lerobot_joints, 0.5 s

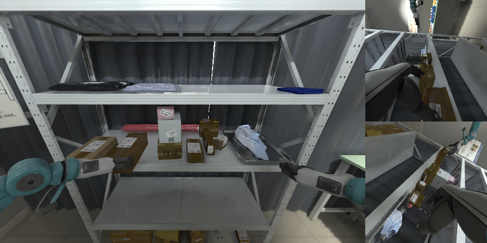R joints 14 23 36 125 67 -77 -106, 486 -398 112, 93 -25 -26, 26 97 0, 32, tips 15 14 125, 15 79 125, 7 43 74. L joints 34 68 -26 119 78 -37 -51, 517 265 74, 73 -1 -69, -21 95 -24, 96, tips 15 21 118, 21 -112 120, 4 -113 121. Torso joints 381. Base. Head 0 22. Camera 137 0 426, 93 0 -37, 0 -100 0
{"right_j1.pos": 13.9, "right_j2.pos": 22.8, "right_j3.pos": 35.6, "right_j4.pos": 124.9, "right_j5.pos": 67.0, "right_j6.pos": -76.6, "right_j7.pos": -105.7, "right_grip.pos": 33, "right_thumb_x.pos": 14.7, "right_thumb_y.pos": 14.2, "right_thumb_z.pos": 124.7, "right_index_x.pos": 15.3, "right_index_y.pos": 78.9, "right_index_z.pos": 125.3, "right_middle_x.pos": 6.6, "right_middle_y.pos": 43.2, "right_middle_z.pos": 73.7, "left_j1.pos": 33.9, "left_j2.pos": 68.0, "left_j3.pos": -26.2, "left_j4.pos": 119.0, "left_j5.pos": 78.0, "left_j6.pos": -37.5, "left_j7.pos": -51.1, "left_grip.pos": 100, "left_thumb_x.pos": 15.3, "left_thumb_y.pos": 20.6, "left_thumb_z.pos": 118.2, "left_index_x.pos": 21.2, "left_index_y.pos": -111.9, "left_index_z.pos": 120.5, "left_middle_x.pos": 4.2, "left_middle_y.pos": -113.3, "left_middle_z.pos": 121.3, "t1.pos": 380.9, "forward.pos": 0.0, "left.pos": 0.0, "turn_left.pos": 0.0, "pan.pos": 0.1, "tilt.pos": 21.7}

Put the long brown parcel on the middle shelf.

{"right_j1.pos": 13.9, "right_j2.pos": 22.8, "right_j3.pos": 35.6, "right_j4.pos": 124.9, "right_j5.pos": 66.9, "right_j6.pos": -76.6, "right_j7.pos": -105.7, "right_grip.pos": 33, "right_thumb_x.pos": 14.8, "right_thumb_y.pos": 14.2, "right_thumb_z.pos": 124.7, "right_index_x.pos": 15.3, "right_index_y.pos": 79.1, "right_index_z.pos": 125.3, "right_middle_x.pos": 6.6, "right_middle_y.pos": 43.2, "right_middle_z.pos": 73.9, "left_j1.pos": 0.5, "left_j2.pos": 56.3, "left_j3.pos": -10.4, "left_j4.pos": 118.2, "left_j5.pos": 53.7, "left_j6.pos": 7.8, "left_j7.pos": -33.3, "left_grip.pos": 100, "left_thumb_x.pos": 15.3, "left_thumb_y.pos": 18.8, "left_thumb_z.pos": 119.1, "left_index_x.pos": 21.2, "left_index_y.pos": -109.3, "left_index_z.pos": 122.0, "left_middle_x.pos": 4.2, "left_middle_y.pos": -109.8, "left_middle_z.pos": 123.0, "t1.pos": 380.9, "forward.pos": 0.1, "left.pos": 0.0, "turn_left.pos": 0.0, "pan.pos": 0.0, "tilt.pos": 21.8}
